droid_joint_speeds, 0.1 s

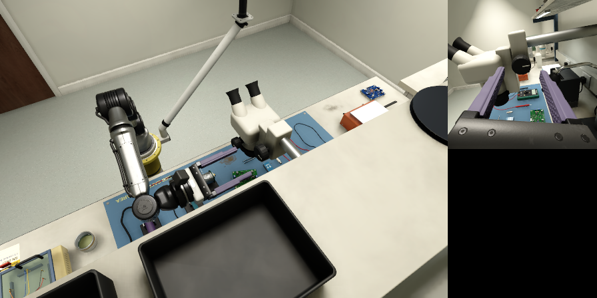R joints 6 29 5 74 88 96 87, 499 186 404, -1 100 0, 96 1 -26, 60. Camera 804 -21 950, -53 29 -80, 49 87 -1

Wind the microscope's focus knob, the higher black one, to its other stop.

[-0.23, -0.14, 0.08, 0.21, 0.10, -0.30, -0.12, 0.25]
